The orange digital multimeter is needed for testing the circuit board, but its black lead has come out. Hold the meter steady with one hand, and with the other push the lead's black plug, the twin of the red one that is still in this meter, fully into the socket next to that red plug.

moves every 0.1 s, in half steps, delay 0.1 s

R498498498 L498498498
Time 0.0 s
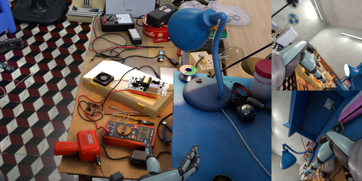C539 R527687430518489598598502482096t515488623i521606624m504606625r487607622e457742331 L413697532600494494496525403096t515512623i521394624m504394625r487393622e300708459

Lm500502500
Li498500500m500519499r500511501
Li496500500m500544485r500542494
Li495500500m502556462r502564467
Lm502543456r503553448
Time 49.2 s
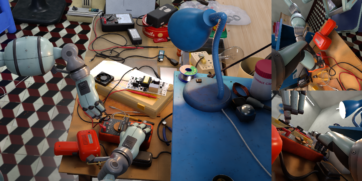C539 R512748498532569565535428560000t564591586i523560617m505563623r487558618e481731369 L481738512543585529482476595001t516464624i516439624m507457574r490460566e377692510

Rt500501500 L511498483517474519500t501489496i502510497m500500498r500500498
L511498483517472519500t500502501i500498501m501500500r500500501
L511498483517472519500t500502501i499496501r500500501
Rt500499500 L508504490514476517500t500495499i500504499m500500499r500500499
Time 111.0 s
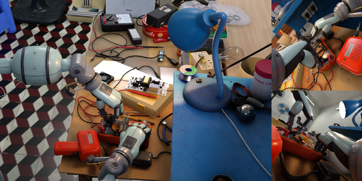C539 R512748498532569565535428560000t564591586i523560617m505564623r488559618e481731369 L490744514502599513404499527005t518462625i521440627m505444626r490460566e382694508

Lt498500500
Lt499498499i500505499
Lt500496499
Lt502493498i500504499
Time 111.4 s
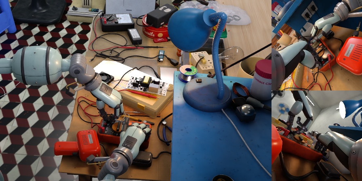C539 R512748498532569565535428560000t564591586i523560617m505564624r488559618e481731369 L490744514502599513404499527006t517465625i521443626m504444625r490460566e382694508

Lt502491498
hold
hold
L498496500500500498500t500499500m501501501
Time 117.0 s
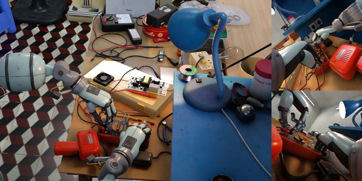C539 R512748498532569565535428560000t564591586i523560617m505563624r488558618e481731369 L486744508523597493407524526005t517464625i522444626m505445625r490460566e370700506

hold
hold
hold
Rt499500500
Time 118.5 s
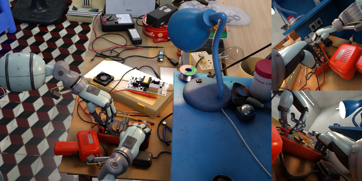C539 R512748498532569565535428560000t563592585i523560617m505564624r488558618e481731369 L486744508523597493407524526005t518464625i522443626m504444625r490460566e370700506

Lt504502499i499497500m501497500
Lt502504500i499497500m500497500
Lt499506501i500498500
Lt497506501i500498500m499497500
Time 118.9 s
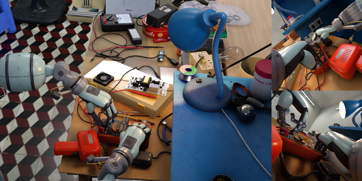C539 R512748498532569565535428560000t563592585i523560617m505563624r488558618e481731369 L486745508523597493407524526012t521467624i521439626m505440625r490460566e370700506

Li500498500m500497500
Li500498500m500497500
Lt499502500i500498500
Lt498503500
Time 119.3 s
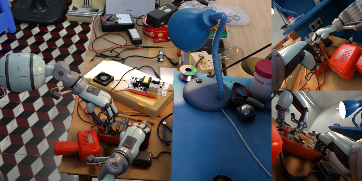C539 R512748498532569565535428560000t563592585i523560617m505563624r488558618e481731369 L486744508523597493407524526018t519470624i521437626m504437625r490460566e370700506

Lt497504500
Lt497505500
hold
L500496500t500501500
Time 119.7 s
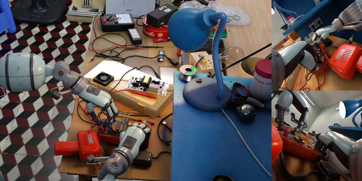C539 R512748498532569565535428560000t563592585i523560617m505563624r488558618e481731369 L486744508523597493407524526023t516474624i521437626m504437625r490460566e370700506

L500492500t501498500
L500484498t502497500
L498476498
L500470498
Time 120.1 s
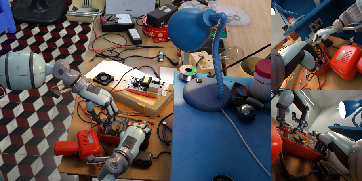C539 R512748498532569565535428560000t563592585i523560617m505563624r488558618e481731369 L486742508523597493407524526021t517472624i521437626m504437625r490460566e370699507

L500468498e517486504
L500474498
L500480498
L500490498
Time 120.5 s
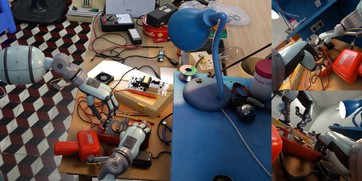C539 R512748499532569565535428560000t563592585i523560617m505563624r488558618e481731369 L486737508523597493406524526020t517472624i521437626m504437625r490460566e369697508

hold
hold
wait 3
Lt498505500i500501499m500502500r500502499
Lt499510501i500505499m500505498r500500497
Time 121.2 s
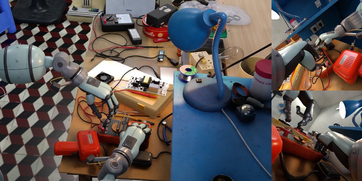C539 R512748499532569565535428560000t563592585i523560617m505563624r488558618e481731369 L486736508523597493407524526021t517472624i521437626m504437625r490460566e370696508

Lt501513502i501505499m500505498
L498498498t502514501i501505498m500505498r500500497
Lt503514500i500505498m500505497
Lt502514499i500505498m500505497r500501498
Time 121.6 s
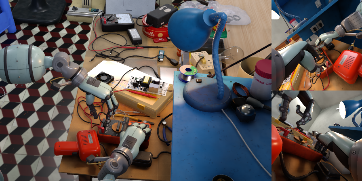C539 R512748499532569565535428560000t563592585i523560617m505563624r488558618e481731369 L486736508523597493407524526030t518488626i522443623m504443622r490460563e369696508

Lt501513499i500505498m500505497r500501498
Lt499512499i500505498m500505497
Lt499510499i499505498m500505497r500501498
Lt499509499i499505498m500505497r500501498
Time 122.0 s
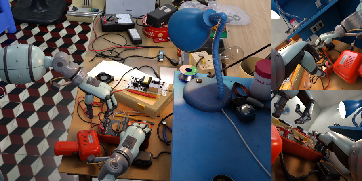C539 R512748499532569565535428560000t563592585i523560617m505563624r488558618e481731369 L486736508523597493407524526039t519503625i522449621m504450618r490461561e369696508

Lt499508498i499505497m500504497
Lt499509498i499505498m501504497
Lt499509497i499505497m501504497
Lt499509497i500505497m500504497
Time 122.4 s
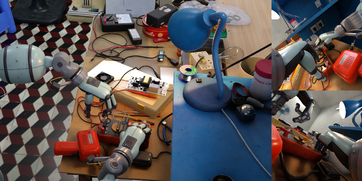C539 R512748499532569565535428560000t563592585i523560617m505563624r488558618e481731369 L486736508523597493407524526044t517514622i520456618m505455615r490462559e369696508

Lt499509496i500505497m500504497
Lt499507497i500504497m500504497
Lt499507497i499504497m501504497
Li499504497m501504496
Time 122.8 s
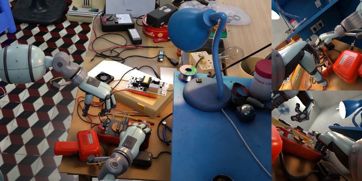C539 R512748499532569565535428560000t563592585i523560617m505563624r488558618e481731369 L486736508523597493407524526048t516523619i520461614m505460611r490462559e369696508

Li498503497m500504496
Li499502498m500504496
Li500501498m500504496
Lt500503498i500501498m500503496
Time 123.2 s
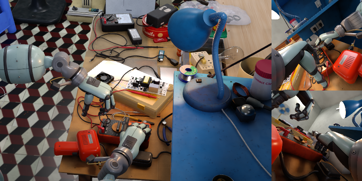C539 R512748499532569565535428560000t563592585i523560617m505563624r488558618e481731369 L486736508523597493407524526045t516524618i519464611m506465606r490462559e369696508

Li500501498m500503496
Li500503494m500508487
L498500498500498498500i500503494m500508487
L497500497499498496500i500503494m500506488
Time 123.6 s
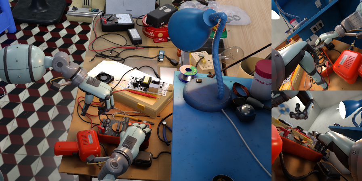C539 R512748499532569565535428560000t563592585i523560617m505563624r488558618e481731369 L486736508524597493407525526042t516526617i519467605m506472594r490462559e369696508

L495500495499496494500i500502494m500501492
Rr500498499 L493498495498496492500i500502494m500499494
L491498496498496492500i500502494m500499494
L493498495498496492500i500501494m500498494
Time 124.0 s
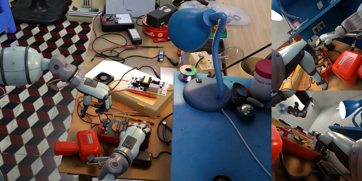C539 R512748499532569565535428560000t563592585i523560617m505563624r488558618e481731369 L485736508529596493407530523040t516527617i519470598m506473585r490462559e366698508

L495500495499496494500i500501494m500498494
L495500497499496496500i500500494m500498494
Li500500494m500498494
Li500500494m500497494
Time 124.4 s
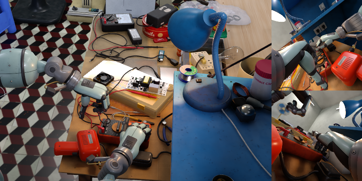C539 R512748499532569565535428560000t563592585i523560617m505563623r488558617e481731369 L484736507532595493408533520041t516527617i519471590m506471577r490462559e364698507

Rt500499500 Li500500494m500497495
Li500499494m500497495
Rt501499501 Li500499494m500496495
Lt514498501i500498495m500496496
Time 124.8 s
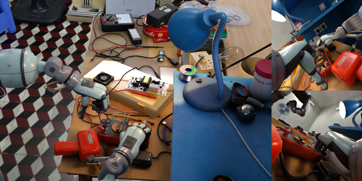C539 R512748499532569565535428560000t564591585i523560617m505563623r488558617e481731369 L484736507532595493408533520044t516527617i519470582m506466570r490462559e364698507

Lt516489505i500498495m500496496
Lt516488505i500498495m500496496
Lt517490502i501498495m500496496
Lt519495498i501498495
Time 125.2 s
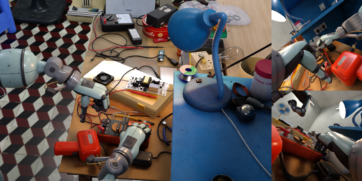C539 R512748499532569565535428560000t564591586i523560617m505563623r488558617e481731369 L484736507532595493408533520037t535516621i519467576m506461565r490462559e364698507

Lt521498496i501497495
Lt518499495i500497496
Lt518498494i500497496
Lt519497492i500497496
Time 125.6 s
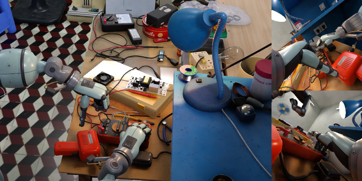C539 R512748499532569565535428560000t564591586i523560617m505563623r488558617e481731369 L484736507532595493408533520037t560513615i520464570m506460564r490462559e364698507

Lt520497490i501497496
Lt520496488i501497496
Lt519496487i501496496
Lt518495486
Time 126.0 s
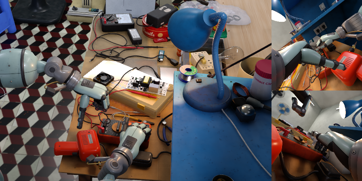C539 R512748499532569565535428560000t564591586i523560617m505563623r488558617e481731369 L484736507532595493408533520034t585509602i521459565m506460564r490462559e364698507

Lt516494485
Lt515493484
Lt513493484
Lt511494486
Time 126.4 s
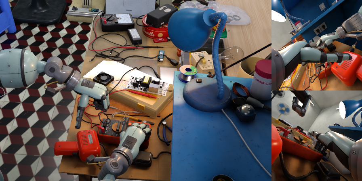C539 R512748499532569565535428560000t564591586i523560617m505563623r488558617e481731369 L484736507532595493408533520027t604501583i521458563m506460564r490462559e364698507

hold
Rt501500500
hold
hold
hold
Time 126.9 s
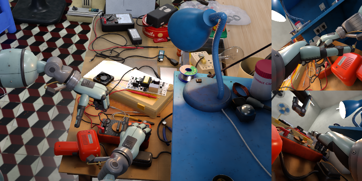C539 R512748499532569565535428560000t565591586i523560617m505563623r488558617e481731369 L484736507532595493408533520023t611497574i521458563m506460564r490462559e364698507

Rt500499500
hold
hold
Lt504480489
Lt503472488
